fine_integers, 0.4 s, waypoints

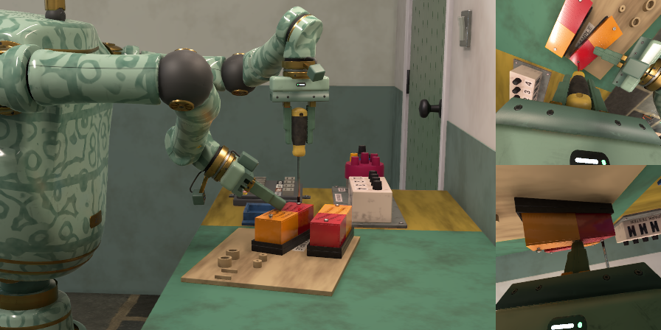R 505 57 88, 81 15 -56, -18 98 0, 0. L 538 114 209, 1 1 -100, -97 -26 -1, 30. Base. Camera 691 -1354 414, -17 97 -17, 99 17 0
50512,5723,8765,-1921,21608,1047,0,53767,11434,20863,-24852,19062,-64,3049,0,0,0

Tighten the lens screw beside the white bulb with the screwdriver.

50520,5631,7843,-1940,21866,997,0,53858,11446,21201,-29091,11750,-103,2078,2,-6,0
